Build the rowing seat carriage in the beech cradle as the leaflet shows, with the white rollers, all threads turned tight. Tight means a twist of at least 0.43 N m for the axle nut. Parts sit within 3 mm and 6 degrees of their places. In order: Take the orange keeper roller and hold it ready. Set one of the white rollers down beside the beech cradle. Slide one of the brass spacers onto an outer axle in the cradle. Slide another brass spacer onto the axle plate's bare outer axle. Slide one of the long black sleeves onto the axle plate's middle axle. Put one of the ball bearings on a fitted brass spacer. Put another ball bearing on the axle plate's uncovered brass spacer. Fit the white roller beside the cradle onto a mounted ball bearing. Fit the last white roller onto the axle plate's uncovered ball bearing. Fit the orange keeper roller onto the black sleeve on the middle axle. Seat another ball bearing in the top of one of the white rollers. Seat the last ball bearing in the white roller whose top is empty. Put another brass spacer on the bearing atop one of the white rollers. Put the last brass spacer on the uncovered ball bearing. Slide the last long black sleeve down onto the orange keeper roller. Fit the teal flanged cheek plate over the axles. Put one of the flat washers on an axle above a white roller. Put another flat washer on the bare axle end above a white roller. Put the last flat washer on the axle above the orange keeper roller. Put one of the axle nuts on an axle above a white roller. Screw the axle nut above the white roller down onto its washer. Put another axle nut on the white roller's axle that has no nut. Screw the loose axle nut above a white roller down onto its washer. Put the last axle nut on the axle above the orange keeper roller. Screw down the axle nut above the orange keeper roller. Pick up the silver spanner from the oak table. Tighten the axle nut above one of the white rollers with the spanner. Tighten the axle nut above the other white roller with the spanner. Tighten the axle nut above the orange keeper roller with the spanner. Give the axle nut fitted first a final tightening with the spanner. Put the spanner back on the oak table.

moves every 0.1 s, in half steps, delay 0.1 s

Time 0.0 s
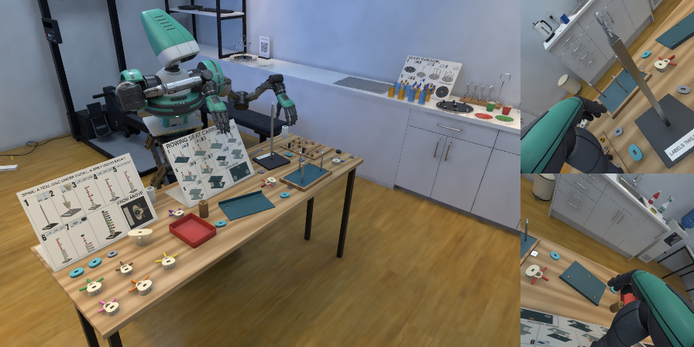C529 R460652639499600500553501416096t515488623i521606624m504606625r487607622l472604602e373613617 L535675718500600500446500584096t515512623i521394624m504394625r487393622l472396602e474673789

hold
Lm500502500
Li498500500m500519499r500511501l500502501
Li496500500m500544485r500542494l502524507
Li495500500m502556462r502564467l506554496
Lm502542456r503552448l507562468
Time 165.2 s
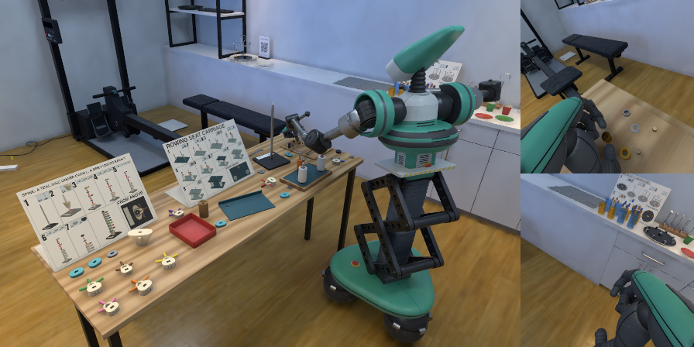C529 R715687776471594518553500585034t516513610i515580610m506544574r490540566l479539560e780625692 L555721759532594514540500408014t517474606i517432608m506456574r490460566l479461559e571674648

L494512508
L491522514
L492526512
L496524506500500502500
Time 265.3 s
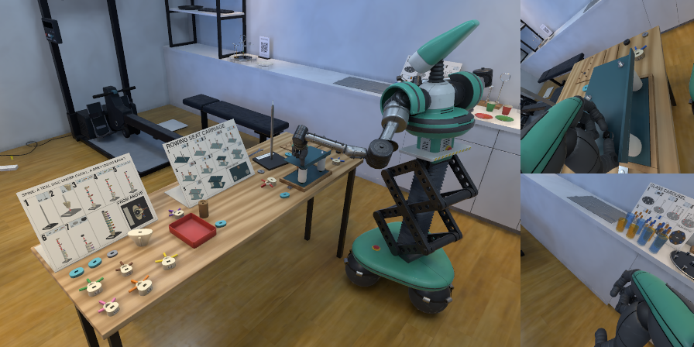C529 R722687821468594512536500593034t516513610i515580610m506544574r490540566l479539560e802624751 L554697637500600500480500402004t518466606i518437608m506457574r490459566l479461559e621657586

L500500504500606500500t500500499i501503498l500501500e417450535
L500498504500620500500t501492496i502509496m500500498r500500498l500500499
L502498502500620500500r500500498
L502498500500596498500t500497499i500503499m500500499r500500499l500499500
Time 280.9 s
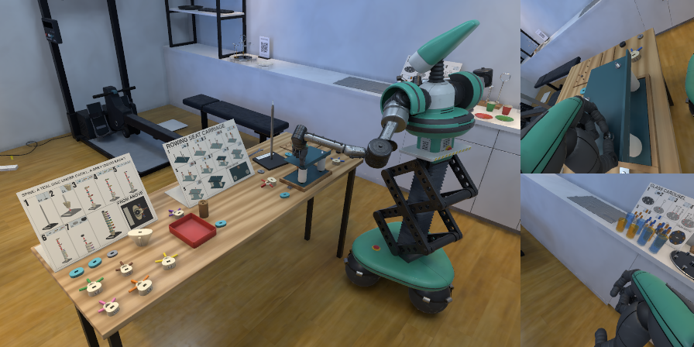C529 R722687821468594512536500593034t516513610i515580610m506544574r490540566l479539560e802624751 L554698638500600500468500405001t518465606i518441608m506457574r490460566l479461559e618655587

L502500502500620500500t502486492i503514491m500500497r500500497
L502498502500618500500t501489494i502512494m500500498e424446547
L502498500500594498500t500496498i500504498m500500501r500500501l500500501
L500498500500562498500t500501500i500499500
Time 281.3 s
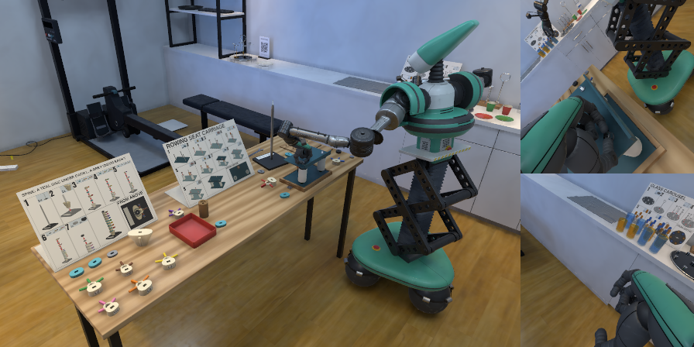C529 R722687821468594512536500593034t516513610i515580610m506544574r490540566l479539560e802624751 L554698638499600500414500449001t518465606i518441608m507457570r490460562l479461556e605648594

L500500500500514500500t500502500
L500500500498470500500t500503501i500498500l500500501
L500500498498424500500t500504500i500498499e539530471
L498500496500394500500t500503500i499497499
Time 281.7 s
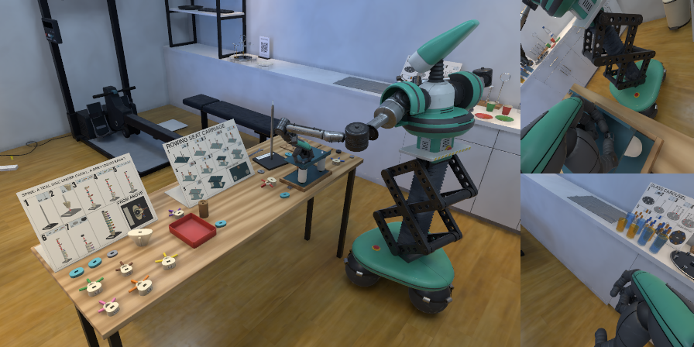C529 R722687821468594512535500593034t516513610i515580610m506544574r490540566l479539560e802624751 L555698638500600500407500464003t518466606i518440608m507457572r490460564l479461558e603645596

L498500496500380500500i499497500m500500501r500500501
L500500496500382500500t500497501i500502501m500500503r500500502l500500502e588548455
L500498498500404502500t500496501i500504501
L500498498500436502500t500496500
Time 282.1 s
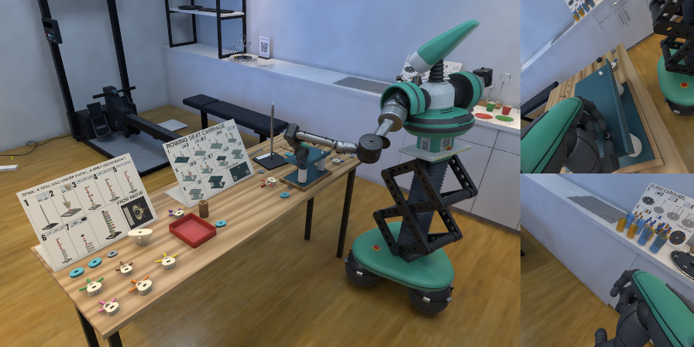C529 R722687821468594512535500593034t516513610i515580610m506544574r490540566l479539560e802624751 L554698638501600499467500405005t518468607i518438608m507457573r490460565l478461559e621656586

L500500500502486502500t500498499i500502499m500499500l501500500
L500500502502532500500t501491495i502508495m500500498r500499498l501500498
L500502502500576500500t502485491i503514491m500500497r500500497
L500500504500606500500t502483490i503515490m500500497l501500497e417454537
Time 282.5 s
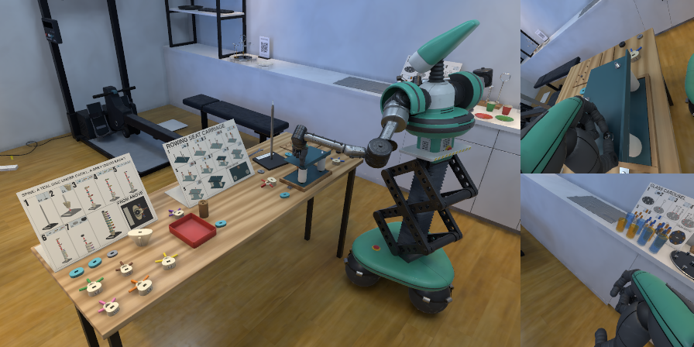C529 R722687821468594512536500593034t516513610i515580610m506544574r490540566l479539560e802624751 L554698638500600500468500405001t518465606i519441607m507457573r490460565l479461559e618655587

L502500502500620500500i503515491m500500497r500500497
L502500502500618500500t501488493i501511494
L502500502500594498500t500496498i500504498m500500501r500499500l500500501
L500500502500562498500t500501500i501500500r500500502e465468525
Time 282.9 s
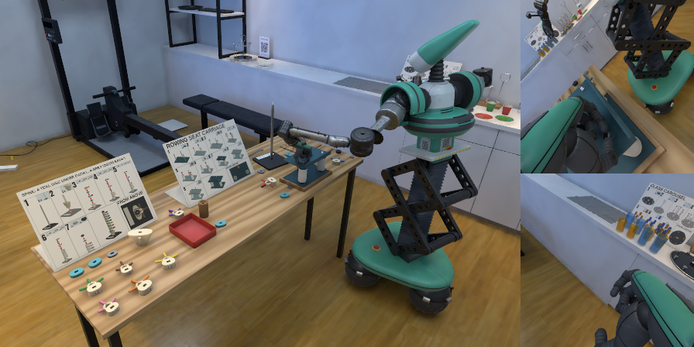C529 R722687821468594512536500593034t516513610i515580610m506544574r490540566l479539560e802624751 L554698638500600500410500457001t518464606i518441607m507457570r490460562l479461556e603646596

L500500500500514500500t500502501i501499500
L500500498498470500500t500503502i500498500
L500500498498426500500t500503500i500498499e539530471
L498500498500396500500
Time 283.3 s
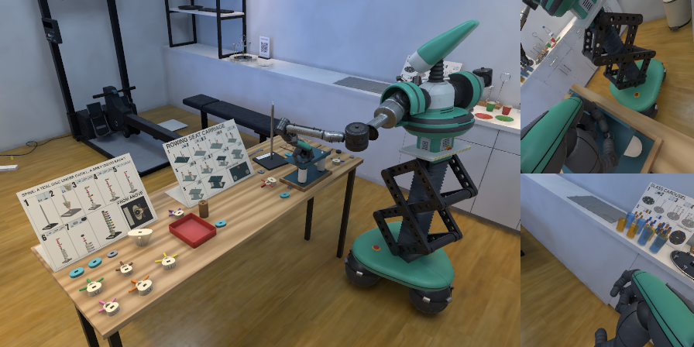C529 R722687821468594512535500593034t516513610i515580610m506544574r490540566l479539560e802624751 L554698638500600500409500458004t518467607i519439607m507457572r490460564l479461558e605647594

L498500496500380500500t500502499i500498500m500500501l500500501
L500498496500380500500t500497500i499502501m500500503r500500502l500500502e590550455
L500498496500404502500t500496500i500503501
L500498498500436502500i500504501
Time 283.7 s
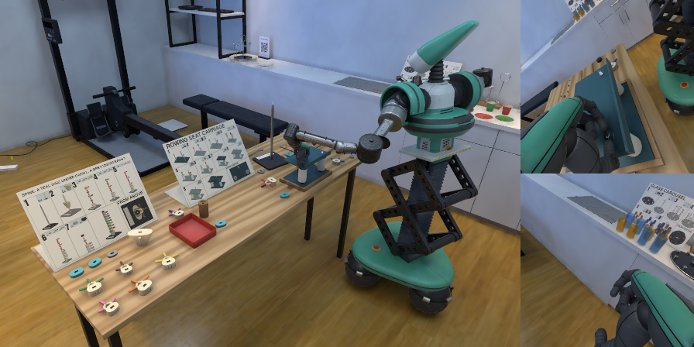C529 R722687821468594512536500593034t516513610i515580610m506544574r490540566l479539560e802624751 L554698638501600499468500405004t518467606i518438607m507457573r490460565l479461559e621656586

L500500500502486500500t500496498i500503498m500500499l500500499
L500502502502532500500t501490494i501509494m500500497r500500498l500500497
L500502502500576500500t502484490i503515490r500500497e439466522
L500500504500606500500m500500497l501500497
